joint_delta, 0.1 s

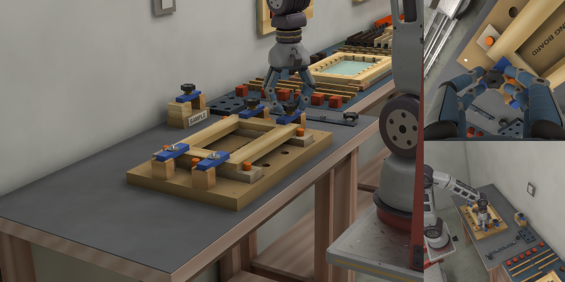R joints 18 2 128 0 50 -61, 661 -114 75, 0 0 -100, 73 69 0, 35, tips 19 -25 146, 18 26 146, -18 25 147, -18 -25 146. Torso joints 324. Base. Camera -60 1215 531, 55 -77 -34, -82 -57 -5

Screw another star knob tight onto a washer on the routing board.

R500500500500501211501t500500500i500500500m500501500r500500500 B500500500
